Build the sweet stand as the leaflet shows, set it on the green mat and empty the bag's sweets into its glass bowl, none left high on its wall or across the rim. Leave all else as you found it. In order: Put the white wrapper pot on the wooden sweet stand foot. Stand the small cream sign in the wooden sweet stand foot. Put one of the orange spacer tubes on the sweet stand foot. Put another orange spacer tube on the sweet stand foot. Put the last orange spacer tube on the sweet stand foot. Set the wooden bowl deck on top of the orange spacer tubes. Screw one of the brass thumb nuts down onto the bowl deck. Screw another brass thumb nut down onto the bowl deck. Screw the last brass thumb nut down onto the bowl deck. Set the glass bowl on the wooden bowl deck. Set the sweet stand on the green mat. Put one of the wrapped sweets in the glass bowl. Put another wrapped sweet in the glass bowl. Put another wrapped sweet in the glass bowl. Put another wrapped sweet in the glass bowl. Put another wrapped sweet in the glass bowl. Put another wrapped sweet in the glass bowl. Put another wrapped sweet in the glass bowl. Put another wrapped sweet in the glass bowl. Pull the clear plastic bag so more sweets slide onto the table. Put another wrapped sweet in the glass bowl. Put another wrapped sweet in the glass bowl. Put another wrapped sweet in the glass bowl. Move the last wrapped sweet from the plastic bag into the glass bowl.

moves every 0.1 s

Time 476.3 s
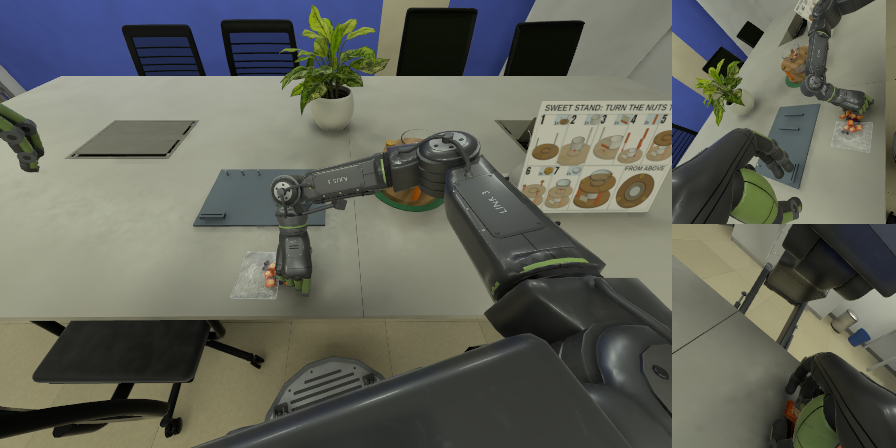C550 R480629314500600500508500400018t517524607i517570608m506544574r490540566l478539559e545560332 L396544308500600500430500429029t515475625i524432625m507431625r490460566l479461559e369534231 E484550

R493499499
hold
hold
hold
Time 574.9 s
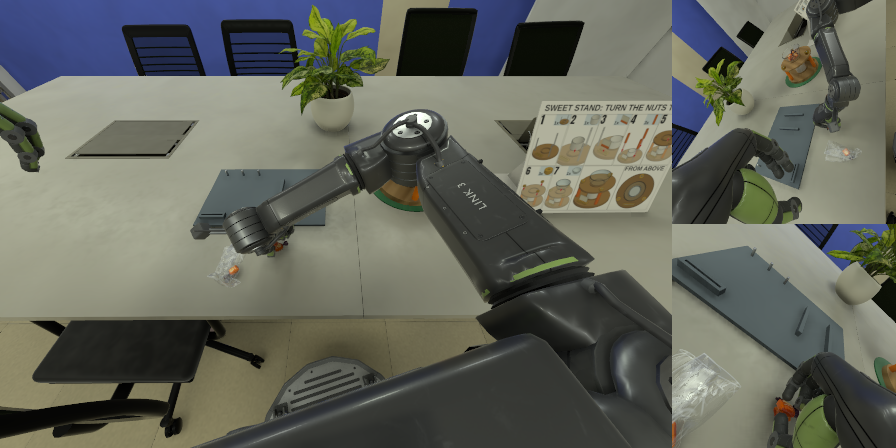C550 R459625336500600500500500600007t518530606i518560608m506544573r490540565l479539558e529551329 L396544309500600500430500429029t515475625i524432625m507431625r490460566l479461559e369534231 E484550

Rt500504499i501495498m500500497l501500497
Rm500500497r500500497l501501498
hold
Rm500500497r499500497l500501498
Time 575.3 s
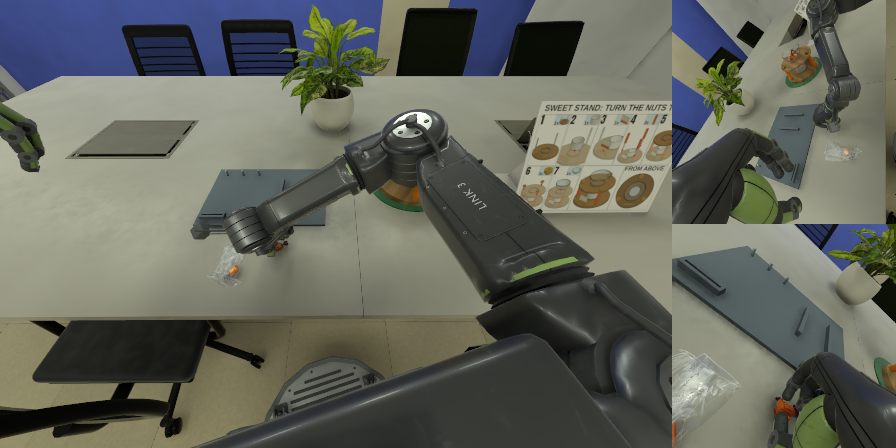C550 R459625336500600500500500600006t518531607i518561609m506544569r490540561l479540555e529551329 L396544309500600500430500429029t515475625i524432625m507431625r490460566l479461559e369534231 E484550

hold
Rm500501498r500501498l500500498
R502498500
R502490500
R501480500
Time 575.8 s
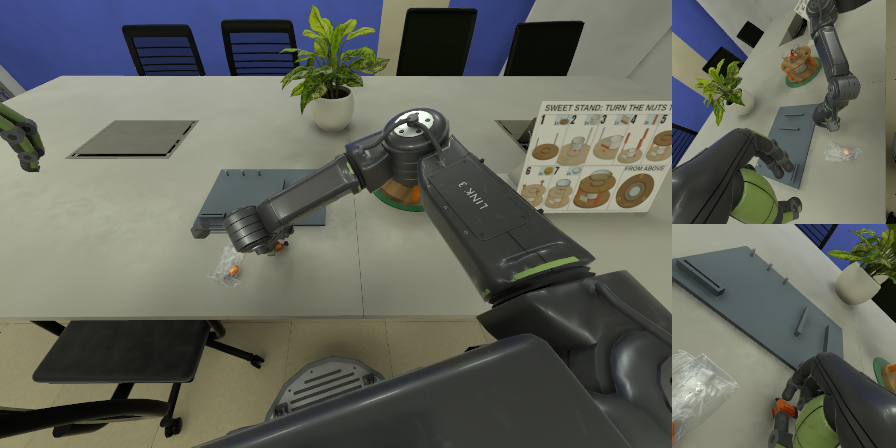C550 R459623337500600500500500600006t518531607i518561609m506544567r490541559l479540553e529550329 L396544309500600500430500429029t515475625i524432625m507431625r490460566l479461559e369534231 E484550

R501472500
R503468500500501500500
R510458505500503500500t500501499i501495497
R518450511500504500500
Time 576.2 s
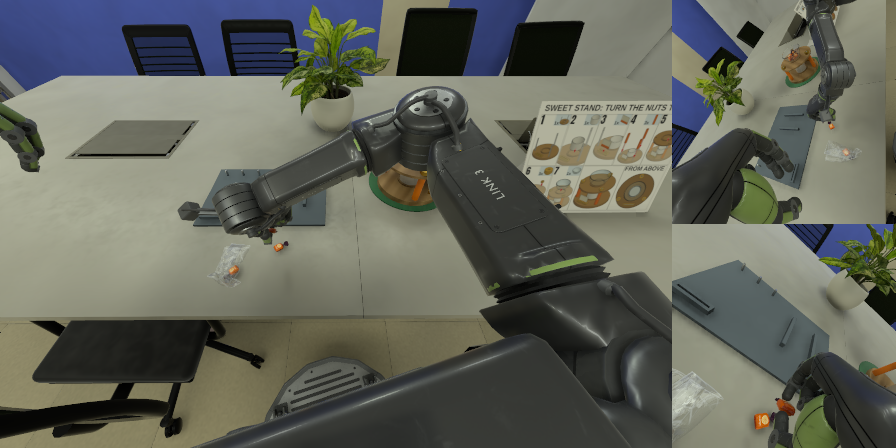C550 R461610338500600500502500600006t518532606i518561609m506544567r490541559l479540553e533541329 L396544309500600500430500429029t515475625i524432625m507431625r490460566l479461559e369534231 E484550

R529448517500504500500l500500501
R538452522500504500500
R546458526500504500500
R550464528500505500500
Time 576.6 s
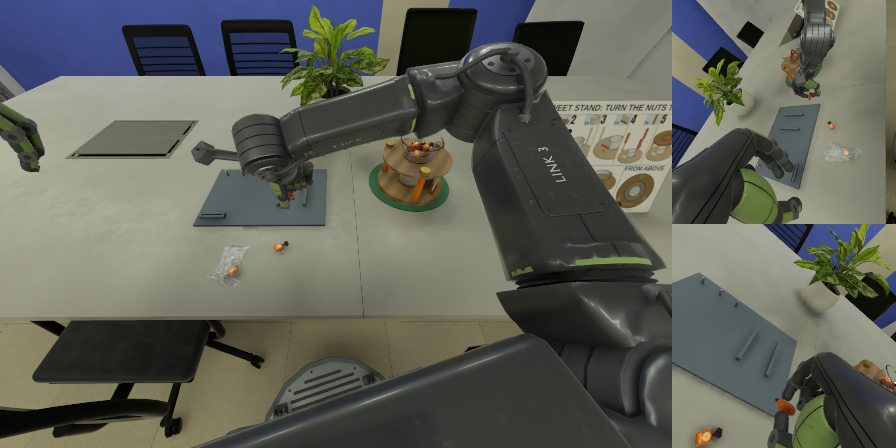C550 R475589347500600500508500600006t518532606i518561609m506544567r490541559l479540554e550531329 L396544309500600500430500429029t515475625i524432625m507431625r490460566l479461559e369534231 E484550

R553471530500506500500
R554476531500506499500
R556480533500506499500
R557484533500505500500
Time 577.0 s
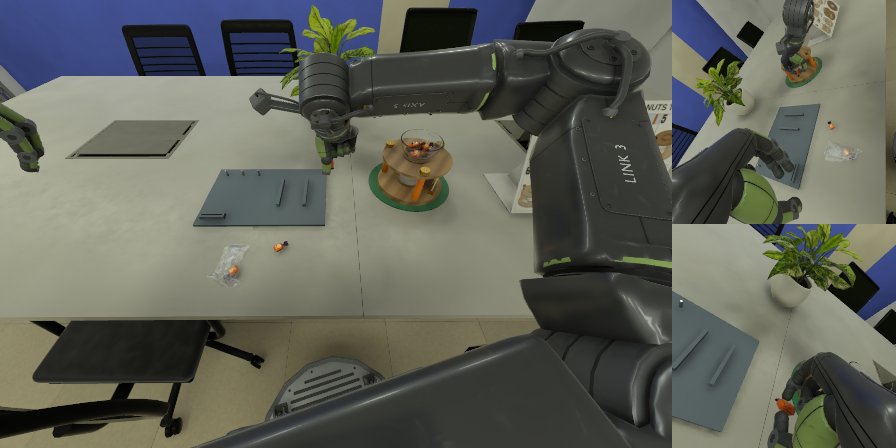C550 R495579358500600500515500599006t518532606i518561609m506544567r490541559l478540554e571528325 L396544308500600500430500429029t515475625i524432625m507431625r490460566l479461559e369534231 E484550

R557488533500505500500
R558490534500506500500
R558494533500506499500
R558497533501506499500
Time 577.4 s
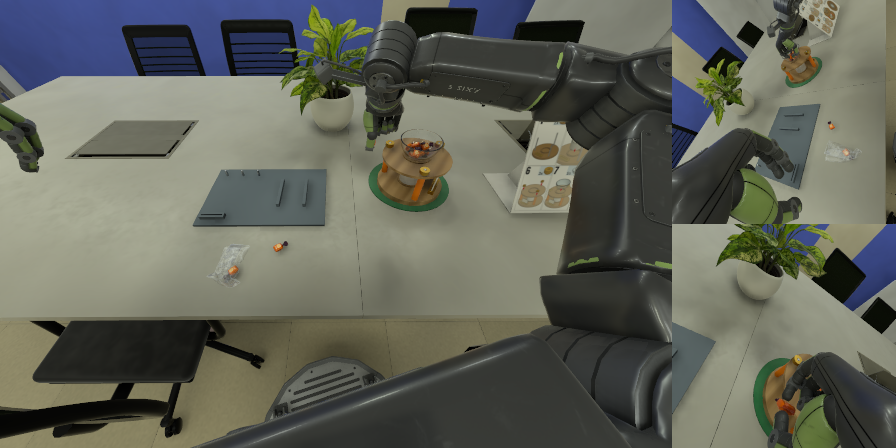C550 R522575375500600499524500597006t518532606i518561609m506544567r490541559l478540554e587531319 L396544308500600500430500429029t515475625i524432625m507431625r490460566l479461559e369534231 E484550

R558501534501505500500
R559504534500505500500e522509488
R558508532500505500500e518509490
R555512531501505500500e514511493
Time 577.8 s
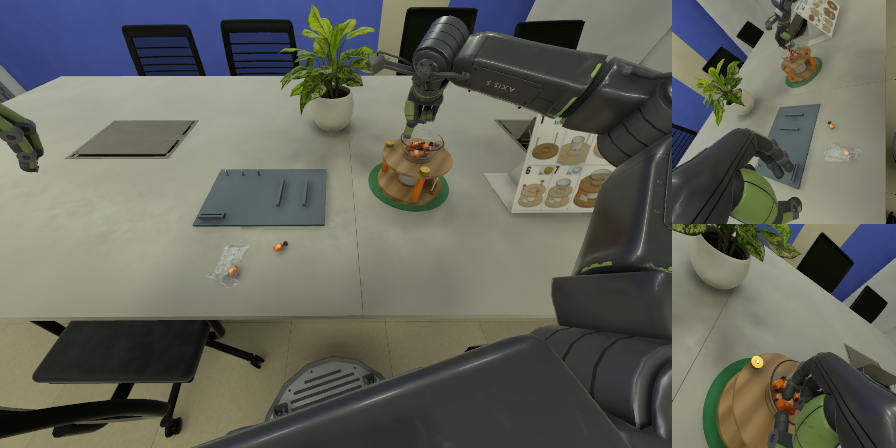C550 R547576390500600499531501595006t518532606i518561609m506544567r490541559l478540554e596536315 L396544308500600500430500429029t515475625i524432625m507431625r490460566l479461559e368534231 E484550

R548518527501504499500e509510496
R539521522501503499500e506511498
R525522514501503500500
R513520507
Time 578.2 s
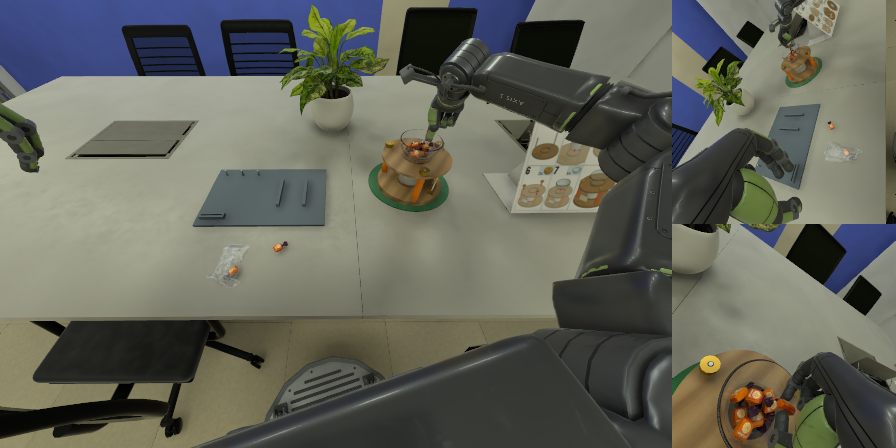C550 R564586399500600499536501593006t518532606i518561609m506544567r490541559l478540554e599540313 L396544308500600500430500429029t515475625i524432625m507431625r490460566l479461559e368534231 E484550

R504511502
R501503499
hold
R500499499
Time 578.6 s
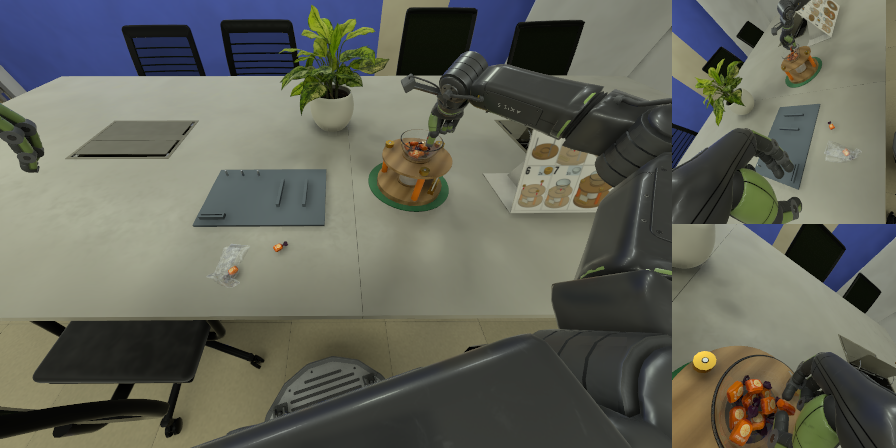C550 R565589400500600500537500593006t518532606i518561609m506544567r490541559l478540554e600542313 L396544308500600500430500429029t515475625i524432625m507431625r490460566l479461559e368534231 E484550

hold
hold
R499499499
hold
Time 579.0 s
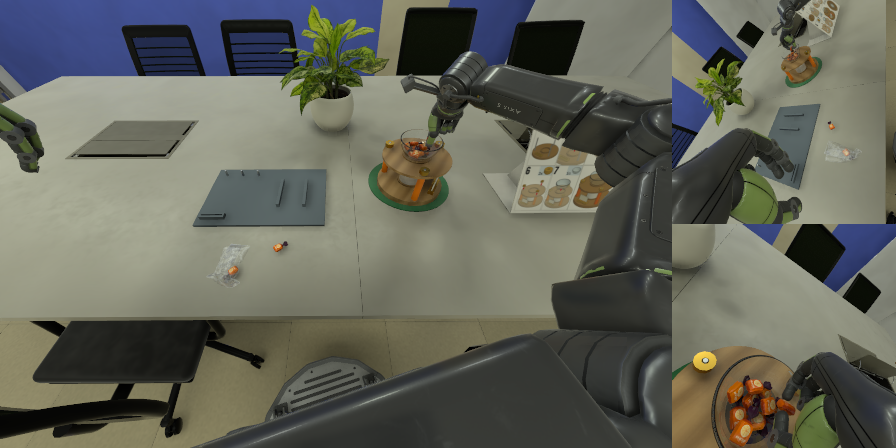C550 R565589400500600500537500593006t518532606i518561609m506544567r490541559l478540554e600542313 L396544308500600500430500429029t515475625i524432625m507431625r490460566l479461559e368534231 E484550

R499499499
hold
hold
hold
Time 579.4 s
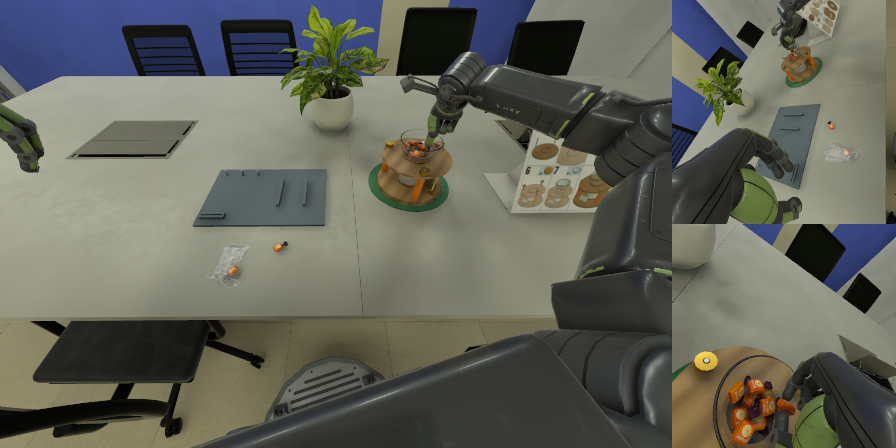C550 R565589400500600500537500593006t518532606i518561609m506544567r490541559l478540554e600542313 L396544308500600500430500429029t515475625i524432625m507431625r490460566l479461559e368534231 E484550

Ri501497498
Rt499500500i500499500
Rt500498500i500502500
Rt500496501i499504500
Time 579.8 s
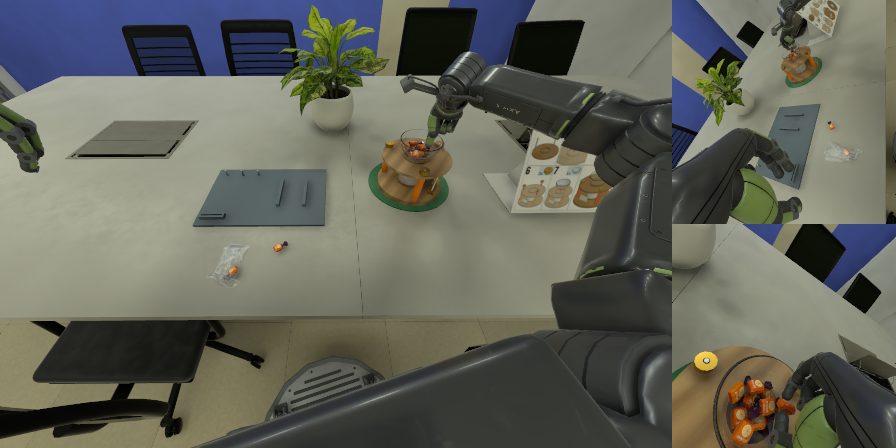C550 R565589400500600500537500593008t518531606i518562609m506544567r490541559l478540554e600542313 L396544308500600500430500429029t515475625i524432625m507431625r490460566l479461559e368534231 E484550

Rt500493501i499508499m500500501r500500501l500500501
Rt499496500i499506499m500499504r500500502l500500502
Rm500499505
Ri500500499m500499505r500500502l500500502
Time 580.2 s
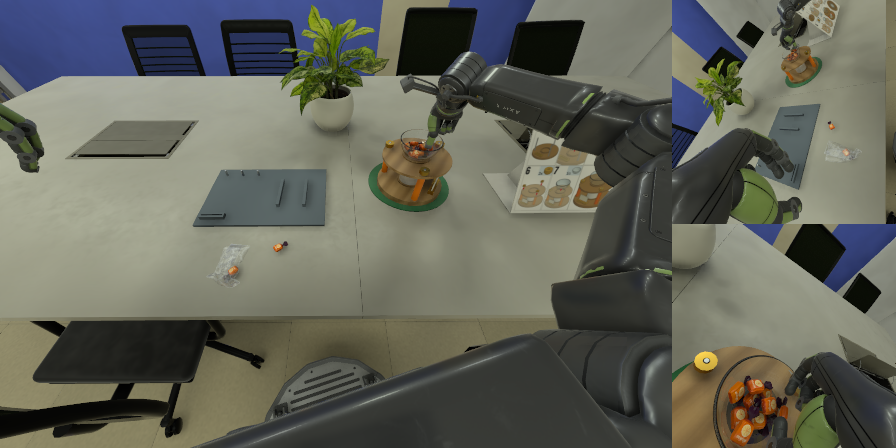C550 R565589400500600500537500593015t517526606i517568608m506543571r490541561l478540556e600542313 L396544308500600500430500429029t515475625i524432625m507431625r490460566l479461559e368534231 E484550

R500495499m500500504r500500502
R500485499l500500502
R497478499r499500502
R491478499500499500500r499500502
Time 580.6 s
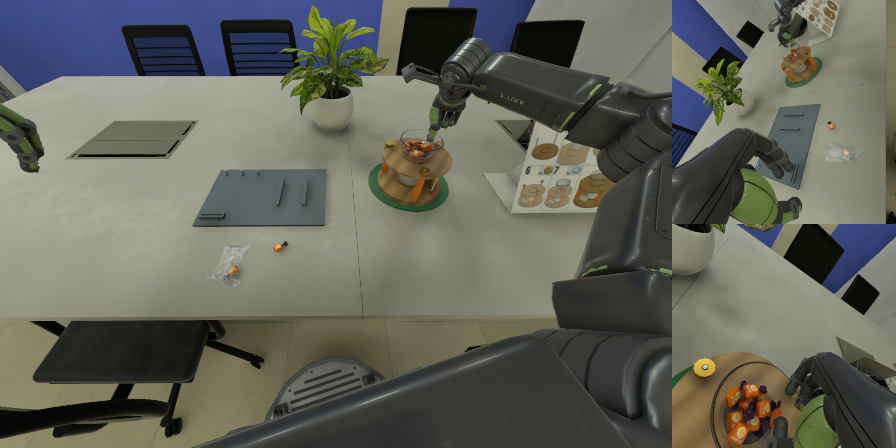C550 R564583400500600500537500593015t517526606i517568608m506543574r490541563l478540558e599540314 L396544308500600500430500429029t515475625i524432625m507431625r490460566l479461559e368534231 E484550

R479483498500496500500l500500501
R461493496500493500500r500500502
R445502493500491500500l501499501
R436509490500489500500r500499501
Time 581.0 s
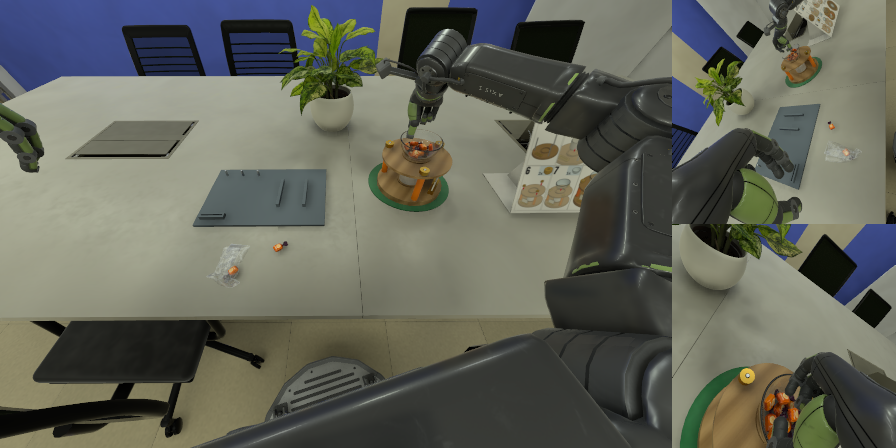C550 R546581398500600500526500596015t517526606i517568608m506544574r490541565l478540559e593538317 L396544308500600500430500429029t515475625i524432625m507431625r490460566l479461559e368534231 E484550

R434511486500487500500r500499501e475497514
R436514482500486500500
R438515478500486500500
R440517475500486501500
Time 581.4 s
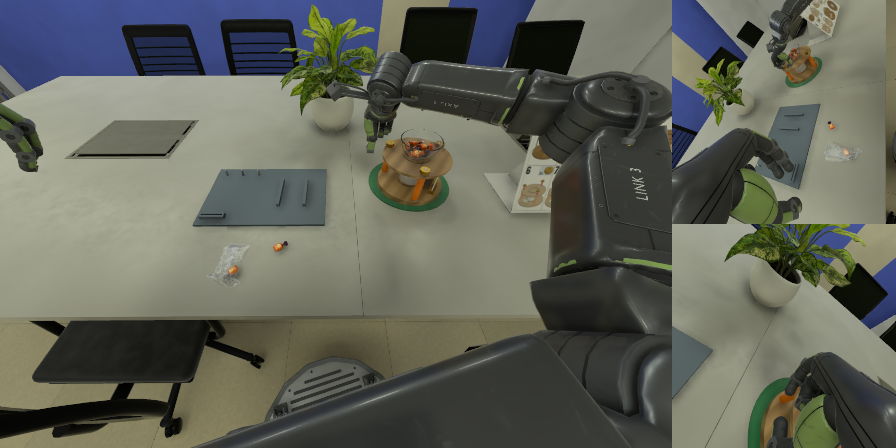C550 R518587390501600500506500600015t517526606i517568608m506544574r490540566l479539559e583538323 L396544308500600500430500429029t515475625i524432625m507431625r490460566l479461559e369534231 E484550

R441517472500485501500
R444519468500485501500
R445520464500485501500
R449520461500485500500
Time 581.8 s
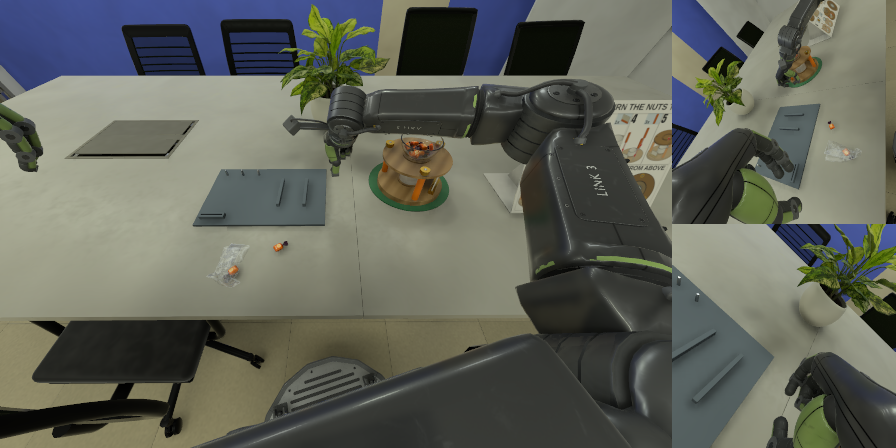C550 R494596376500600500484500599015t517526606i517568608m506544574r490540566l479539559e572540328 L396544308500600500430500429029t515475625i524432625m507431625r490460566l479461559e369534231 E484550

R452520458500485500500e475503507
R455522456500485501500
R458523453499486501500
R461524451499487501500
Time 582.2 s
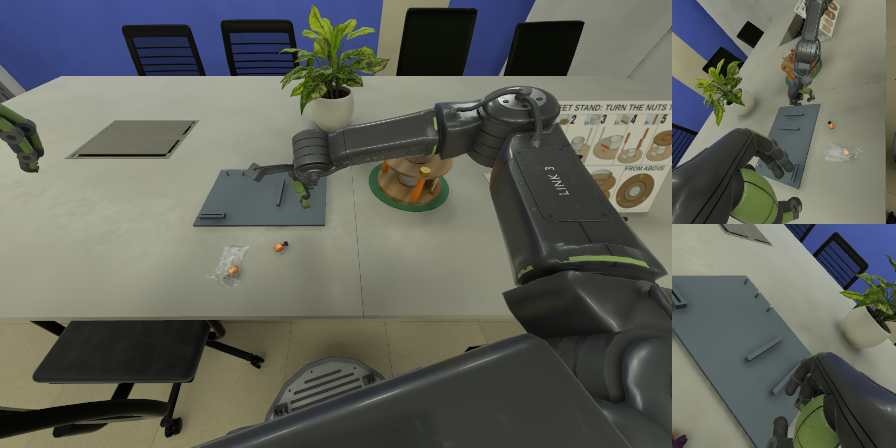C550 R474607357500600500463500593015t517526606i517568608m506544574r490540566l479539559e561543331 L396544308500600500430500429029t515475625i524432625m507431625r490460566l479461559e369534231 E484550

R465524452500488500500
R469525454500489500500
R477524461500491501500
R485522472500493501500
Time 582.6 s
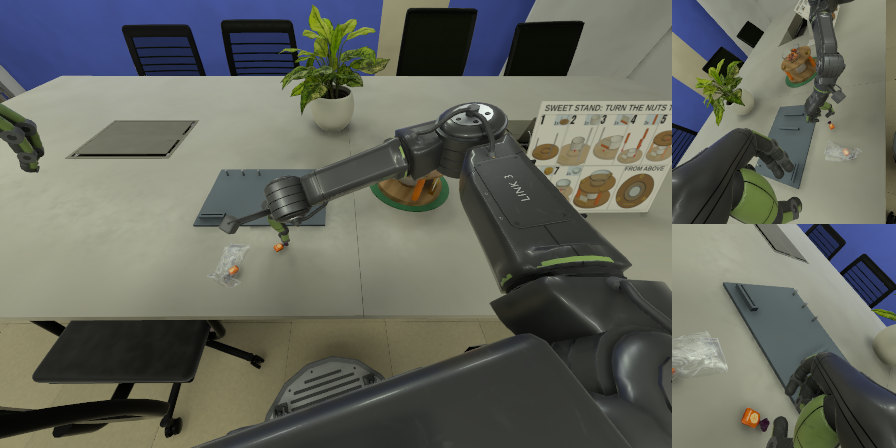C550 R462618339500600500449500586015t517526606i517568608m506544574r490540566l479539559e549549332 L396544308500600500430500429029t515475625i524432625m507431625r490460566l479461559e369534231 E484550

R492517483500496500500
R497508493500498500500
hold
hold
hold
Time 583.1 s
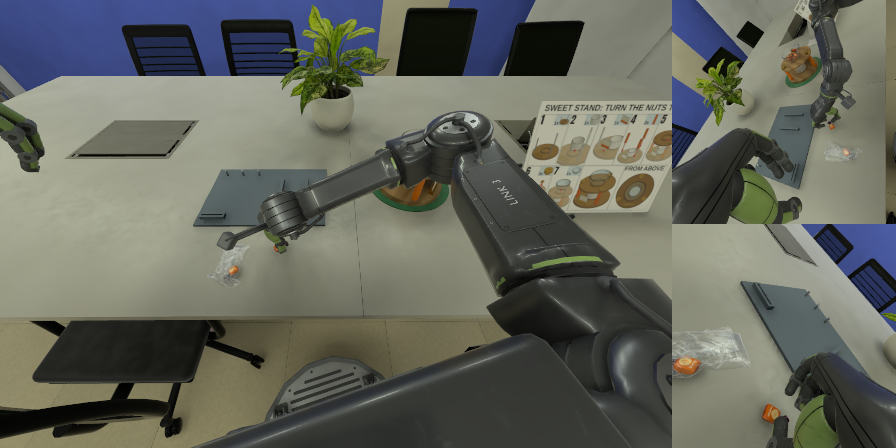C550 R460621337500600500447500585015t517526606i517568608m506544574r490540566l479539559e546552332 L396544309500600500430500429029t515475625i524432625m507431625r490460566l479461559e369534231 E484550

hold
hold
R502499500
hold
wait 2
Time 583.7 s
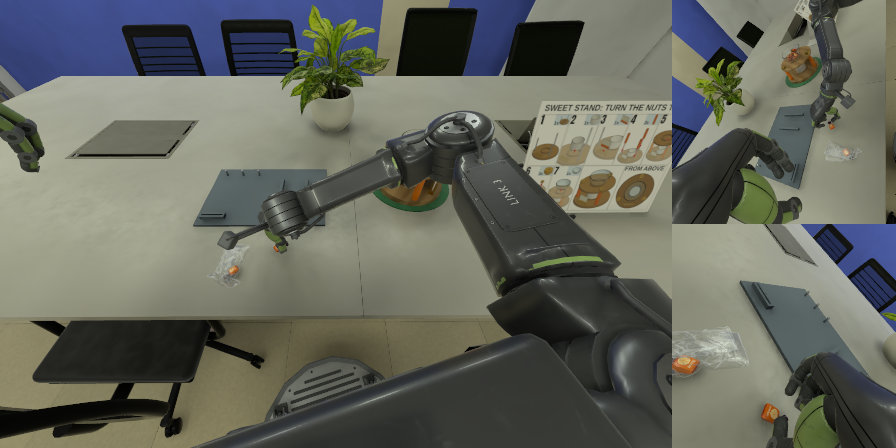C550 R460621337500600500447500585015t517526606i517568608m506544574r490540566l479539559e546552332 L396544308500600500430500429029t515475625i524432625m507431625r490460566l479461559e369534231 E484550

R502508497500497500500t500498500i500502500
R503517495500495500500
R502520496t500499500
R502517498500499501500
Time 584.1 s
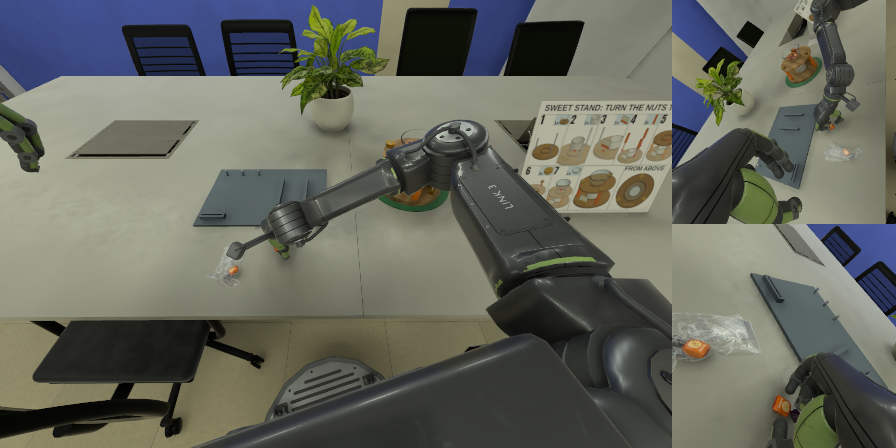C550 R461628336501600500443500582018t517524606i517570608m506544574r490540566l479539559e547555332 L396544308500600500430500429029t515475625i524432625m507431625r490460566l479461559e369534231 E484550

R501510499
hold
hold
Rt500505500i500496501
hold
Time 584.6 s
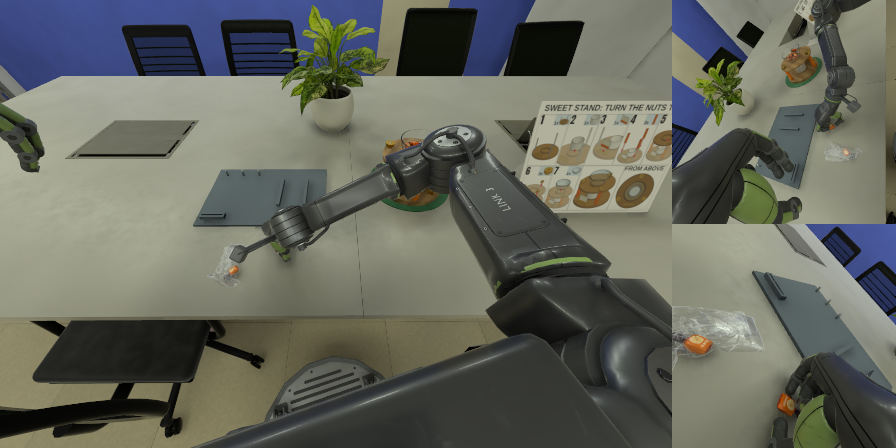C550 R461630336500600500443499582014t517526606i517568607m506544574r490540566l479539559e547557332 L396544309500600500430500429029t515475625i524432625m507431625r490460566l479461559e369534231 E484550

Ri500496501
R501501499t501502500i501496500
Ri501496500
Rt500501500i500496500
